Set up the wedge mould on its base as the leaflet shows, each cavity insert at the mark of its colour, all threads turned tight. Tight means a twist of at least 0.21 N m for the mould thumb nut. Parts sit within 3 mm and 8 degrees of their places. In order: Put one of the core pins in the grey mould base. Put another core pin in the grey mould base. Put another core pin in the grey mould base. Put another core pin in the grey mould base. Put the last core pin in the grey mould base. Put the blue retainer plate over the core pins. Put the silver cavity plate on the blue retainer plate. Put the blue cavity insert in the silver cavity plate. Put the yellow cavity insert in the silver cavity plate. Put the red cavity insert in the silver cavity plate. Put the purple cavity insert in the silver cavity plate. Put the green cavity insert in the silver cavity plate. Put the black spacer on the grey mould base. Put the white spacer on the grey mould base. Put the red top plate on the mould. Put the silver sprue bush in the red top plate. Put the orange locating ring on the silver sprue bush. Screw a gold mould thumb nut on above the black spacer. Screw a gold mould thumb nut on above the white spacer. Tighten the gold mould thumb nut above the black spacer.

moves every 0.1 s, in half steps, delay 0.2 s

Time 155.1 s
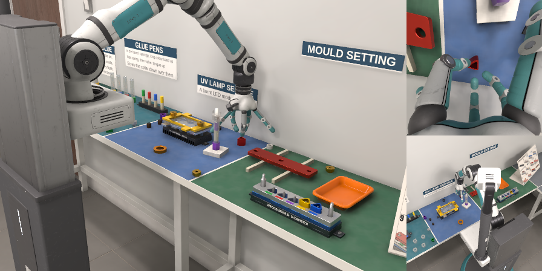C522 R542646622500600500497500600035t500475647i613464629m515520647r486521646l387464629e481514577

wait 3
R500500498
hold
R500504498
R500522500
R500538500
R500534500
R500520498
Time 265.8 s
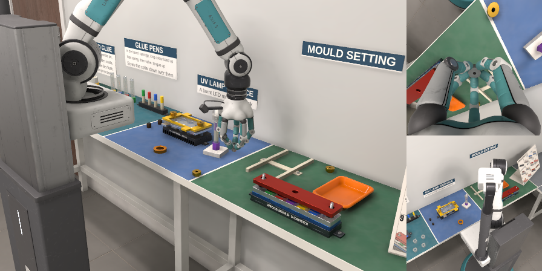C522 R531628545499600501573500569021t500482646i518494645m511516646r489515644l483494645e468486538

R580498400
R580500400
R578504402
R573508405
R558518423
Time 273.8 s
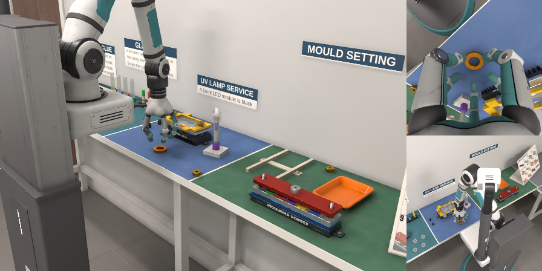C522 R465646606500600499573500569061t500462646i537488647m523531646r477531647l463488647e446487576

hold
hold
R501500496
R503500494
hold
hold
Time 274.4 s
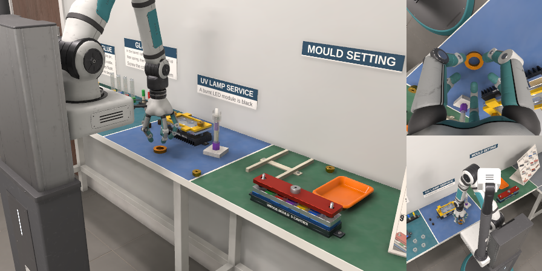C522 R465646605500600500572500569061t500462646i537488647m523531646r477531647l463488647e447488576

R500518498
R501536496
R501542496
R499536496
R499526496
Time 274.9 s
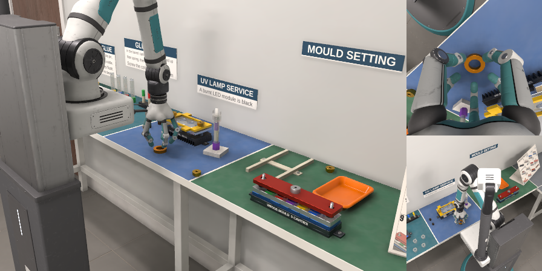C522 R466651605500600500572500569061t500462646i537488647m523531646r477531647l463488647e449490579

R500516498
R500506498
hold
hold
hold
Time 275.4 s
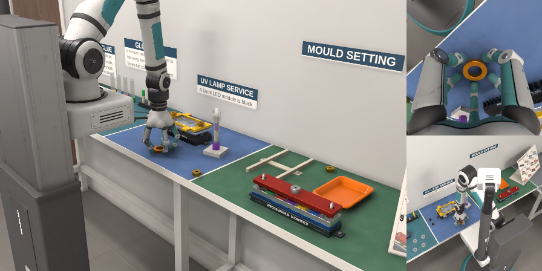C522 R466657605500600500572500569061t500462646i537488647m523531646r477531647l463488647e452495584

Rt500502500i497501500m498497500r502497500l503501500
Rt500504500i495502500m497496500r503496500l505501500
Rr503496500
Rt500504500i495502500m497496500r503496500l505502500
Rt500504500i496501500m498496500r503497500l504502500
Rt500500501i498501499m499499499r501499499l501501499
Rt500503499i494502498m497495498r504495498l505502498
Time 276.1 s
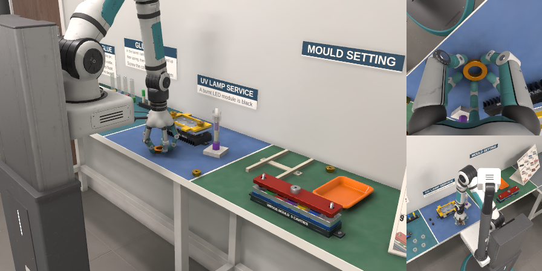C522 R465657605500600500572500569050t500467646i531490647m519527647r480527647l469490647e452495584

Rt500507497i489504495m493491495r507490495l511503495
Rt500510496i485505494m491488494r509487494l515505494
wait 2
Rr509489495l513504495
R500490498
R500474498
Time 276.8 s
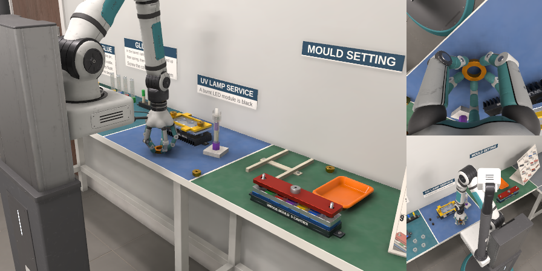C522 R465657605500600500572500569045t500469646i529490646m518524645r482524646l471491645e452495584

R500450498
R500428498
R508420489
R522424479
R543438461
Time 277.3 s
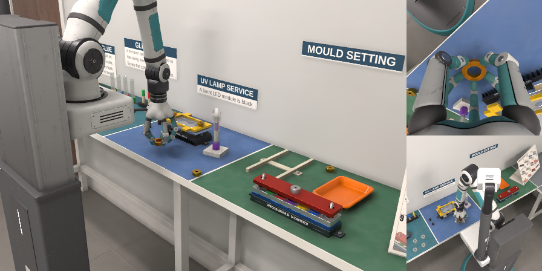C522 R466644605500600500572500569045t500469646i529490646m518524645r482524646l471491646e445485572

R571456441
R586472424
R586486411
R583496405
R584500403
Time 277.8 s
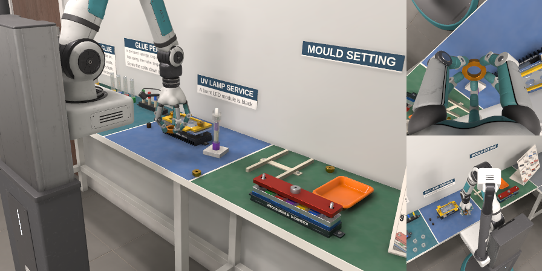C522 R482632590500600501573500569045t500469646i529490646m518524645r482524646l471491646e447479556

R584500403
R583500405
R585500405
R587500405
R587500407
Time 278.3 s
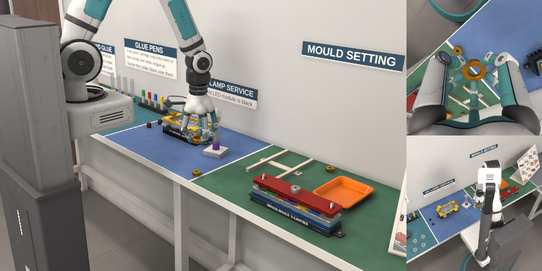C522 R505631565499600501573500569044t500469646i529490646m518524645r482524646l471491646e458482545

R587500409
R589500410
R587500407
R587500407
R587500409
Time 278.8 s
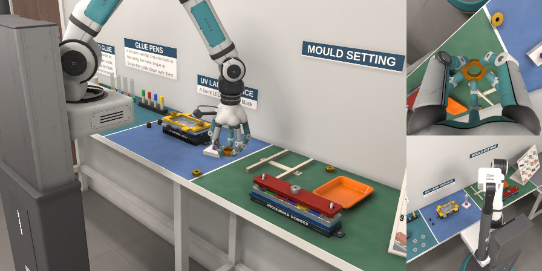C522 R530631540499600501573500569044t500469646i529490646m518524645r482524646l471491646e470488534

R586500411
R587500409
R584500411t500508497m493489495r510489493l513505494
R580502414
R567506428
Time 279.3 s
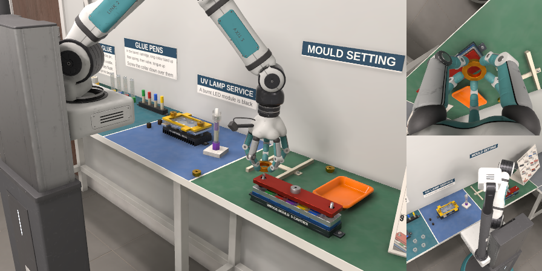C522 R554632514499600501572500569044t500469646i529490646m518524645r482524646l471491646e483500523

R547514449
R527514472m492490495r508489494l513504495
R508504489
hold
hold
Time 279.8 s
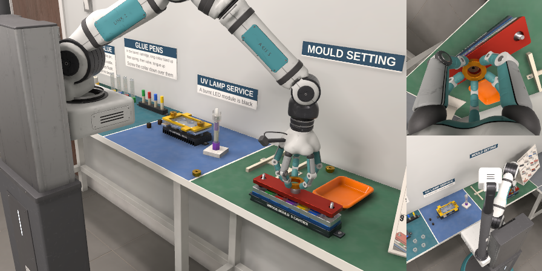C522 R568635500499600500572500569044t500469646i529490646m518524645r483524645l471491645e490509517

R498498500
hold
hold
hold
Ri486506493l513503494
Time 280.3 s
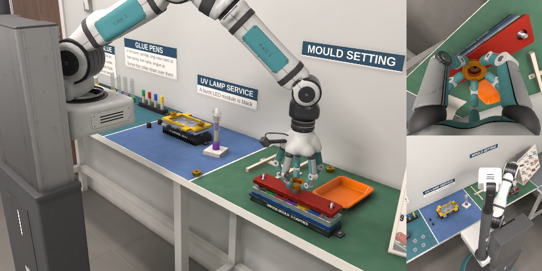C522 R568635500500600500572500569044t500469646i529490646m518524645r483524645l471491645e490509517

hold
R498498502
R495502503
R495506503
R496506501
R498506500
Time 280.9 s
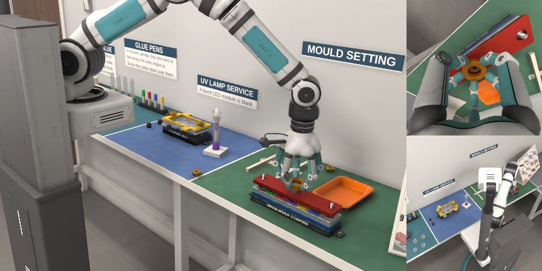C522 R568636500500600500572500569044t500469646i529490646m518524645r483524645l472490645e490509517

R498506500
R498506500
R496506499
R496506499
R498506500
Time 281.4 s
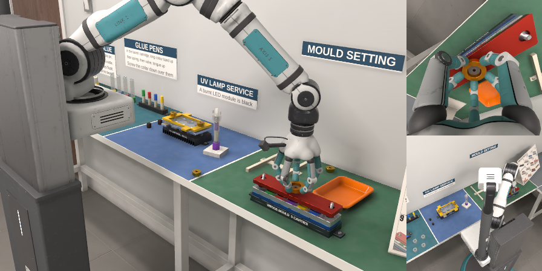C522 R568638500500600500572500569044t500469646i529490646m518524645r483524645l472490645e491511517

R498504502
hold
hold
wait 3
R494496501
hold
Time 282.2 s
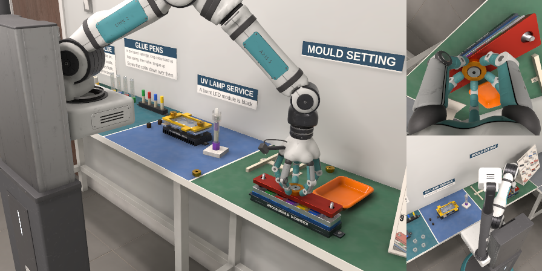C522 R568639500500600500572500569044t500469646i529490646m518524645r483524645l471490645e491511517

hold
hold
Rt500504498i491503497m495494497r506493497l508502497
Rt500501500i498501500m499499500r501499500l501500500
Rt500499500i501500500m501500500r500501500l499500500
Rm501500500
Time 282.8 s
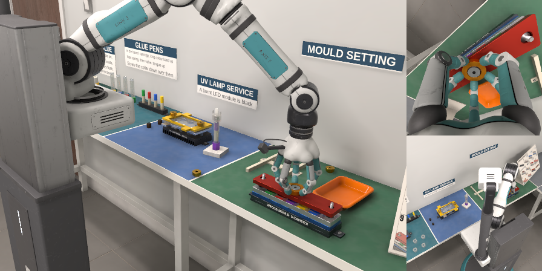C522 R568639500500600500572500569046t500468646i530490646m518525646r482524646l471490646e491511517

Rt500499499i501500499m501500499r500500499
Rt500499500m501501500r500500499l500499500
Rt500496500i504499500m502503500r498503500l497498500
Rt500492500i508497500m505507500r495508500l491497500
Rt500493501i508497501m505507501r494509501
Rt500495501r496505501
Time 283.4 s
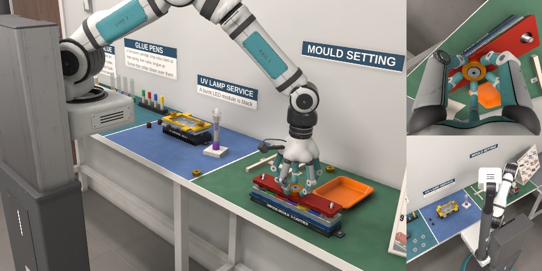C522 R568639500500600500572500569053t500465646i532490646m520527646r480527646l468489646e491511517

Rl498499501
hold
R498494500
R498484502
R498472502
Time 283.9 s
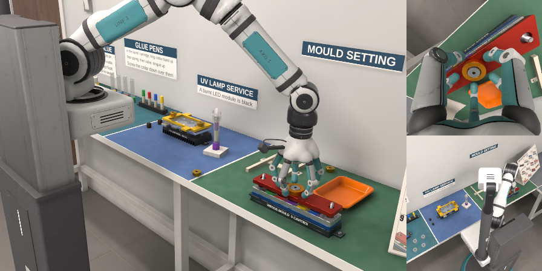C522 R568639500500600500572500569067t500459647i539487646m524533647r475534647l460487647e491511517

R498462500
R498464500
R498478500
hold
hold
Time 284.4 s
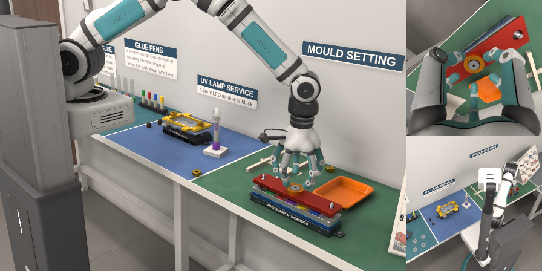C522 R568632500500600500572500569067t500459647i539487646m524533647r475534647l461487647e489507518

hold
R468498509t500501500i499500500m499499500r501499500l501501500
R436500519t500505500i496501500m497497500r503496500l505502500
R404500528t500508500i493503500m495494500r505493500l508503500
R383502533t500510500i491503500m494492500r507492500l510503500
R374502537t500505500i494502500m497496500r504496500l505502500
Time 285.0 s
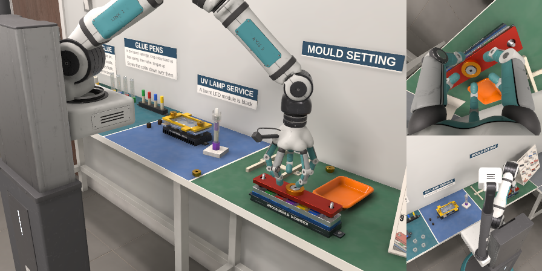C522 R561632502500600500573500569064t500460647i538487646m524532647r476533647l462488647e485503519

R373504543t500505500i496501500m497496500r504495500l506502500
R379504556t500501499i499500499m499499499r501498499l502501499
R388504572t500505498i495502498m496494498r504494497l507502497
R402506589t500501500i499500500m499499500r501499500l501500500
R418506601t500499500i501500500l501500500
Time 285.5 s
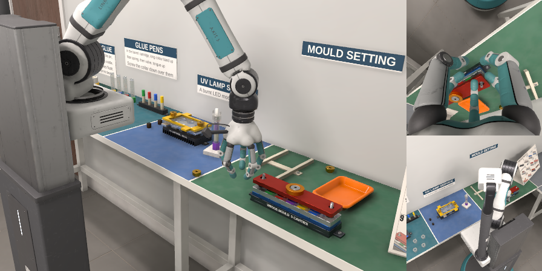C522 R528633514501600500573500569045t500470647i530490646m518525647r482525647l471491647e470488524

R432506612t500503499i496502498m497496498r503496498l505502498
R441510616t500508497i489504496m493491495r507490495l512504495
R449520609t500510496i486504495m492489494r509488494l514504494
R458532592502500500500i490503496
R474544558t500493503i507497504m505507504r494508504l490497504
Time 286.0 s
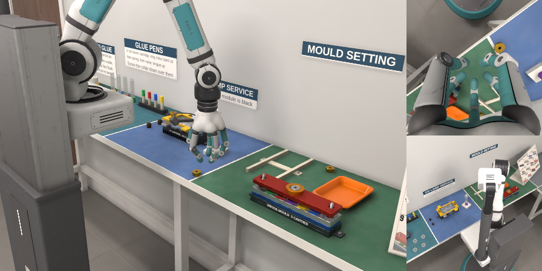C522 R506636542500600499573500569033t500475645i524492644m514520644r486519644l478493644e461482538

R489548529l487496506
R497532508i510497505
R500510500m503504502
hold
hold
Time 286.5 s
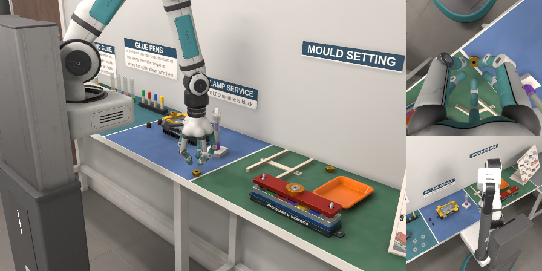C522 R500646556500600500573500569039t500472646i526491646m516522646r484522646l475492646e467487547

Rl499500500
hold
R500500498
R502500498
hold
hold
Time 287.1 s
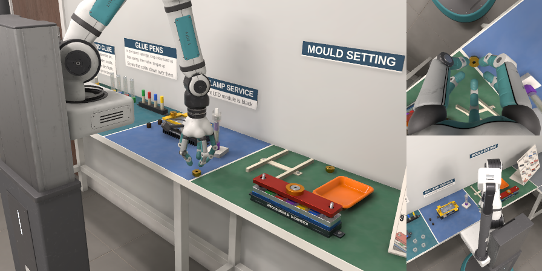C522 R500646556500600500573500569041t500471646i527491647m516523646r484523646l473491646e468487547

hold
R496518497
R496536497
R498540498
R498534500
R498524500
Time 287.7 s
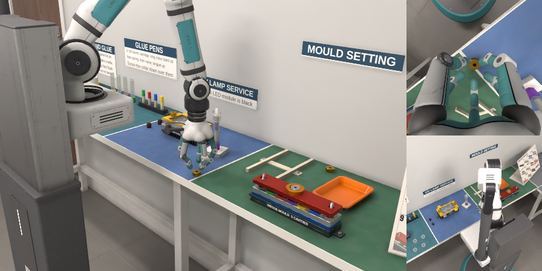C522 R500650556500600500573500569041t500471646i527491647m516523646r484523646l473491646e471490548

R500514498
R498506498
hold
hold
hold
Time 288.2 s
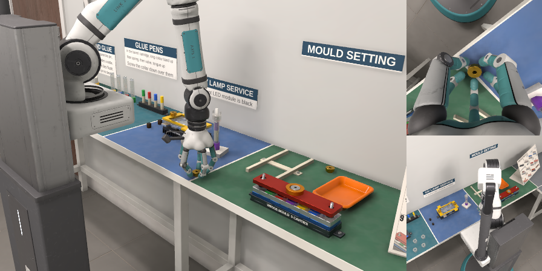C522 R500656556500600500573500569041t500471646i527491647m516523646r484523646l473491646e477495549

Rt500503500i497501500m499498500r501498500l503501500
Rt500504500i495502500m498496500r502497500l504501500
Rt500504500l504501500
Rt500504500i495502500m497496500r502497500l505501500
Rt500504500i496501500m497496500r502497500l504501500
Rt500504500r502497500
Rt500502499i495501498m498497498r502497499l504501498
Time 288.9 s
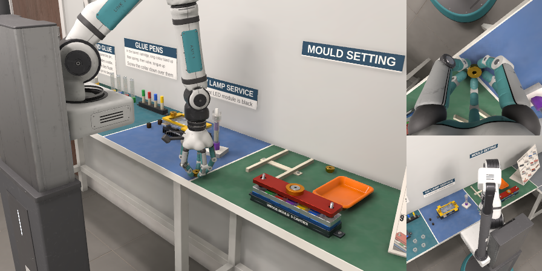C522 R500656556500600500573500569031t500477646i522493647m514519646r486520646l478493647e477495549

Rt500505498i491503496m495494496r504494497l508503496
Rt500506497i489503495m494492495r506492496l510504495
Rt500506497i490503495r506493496
Rr506493495
hold
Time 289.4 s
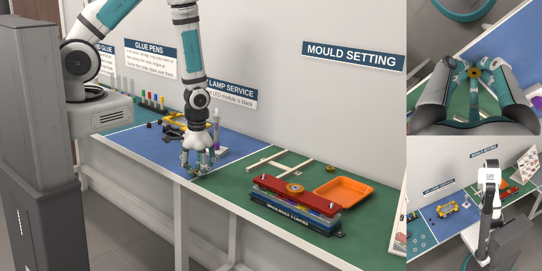C522 R500656556500600500573500569026t500479646i519494646m512517646r487517646l480494646e477495549

R498490498
R498476498r505493496l509503495
R498454500500494500500
R498430500500482500500
R507422493500468500500t500507497i488504494m493491495r506492496l511503495
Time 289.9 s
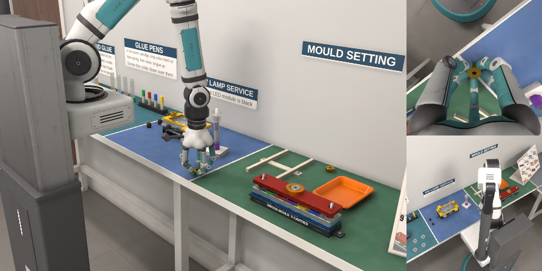C522 R500653556500600500572500569025t500479646i519494646m512516646r487517645l481494646e472491548

R519426485500454500500t500508496i487504493m493490494r507491495l512503494
R537440472500442502500i486504492m492489493r508490493l513504493
R556456457500430502500
R568472449500422500500
R570482445498420500500r507491494
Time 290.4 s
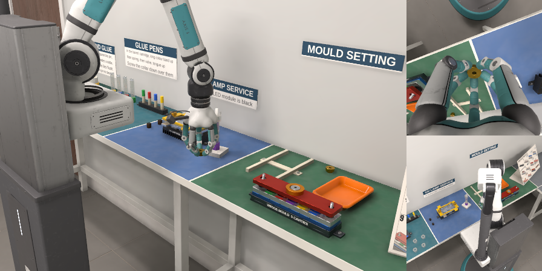C522 R504635553500600500544500590025t500480646i519494646m512516646r488517645l481493646e460482542

R568492447498420500500
R568496447500420500500
R572498445500418498500
R575500444498418498500
R577500442498422500500
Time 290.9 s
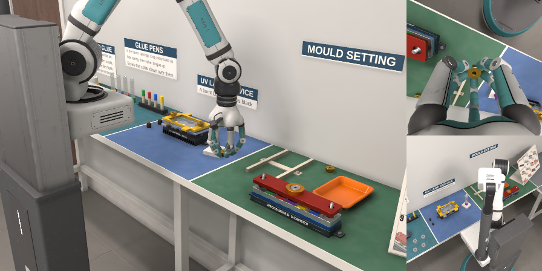C522 R523631539499600500471499596025t500480646i519494646m512516645r488517645l481494646e466485535

R582502439500428500500
R573508444500444498500
R552514458500470498500
R528512476
R510504492
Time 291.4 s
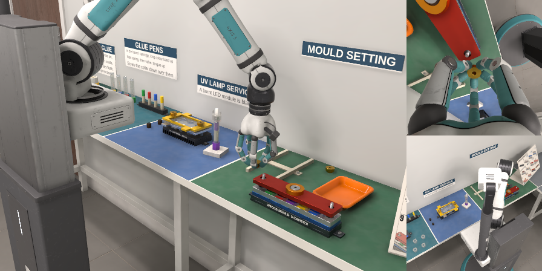C522 R547633522499600501416499554025t500480646i519494646m512516645r488517645l481494646e480496527

R500498500498500498500
hold
hold
hold
hold
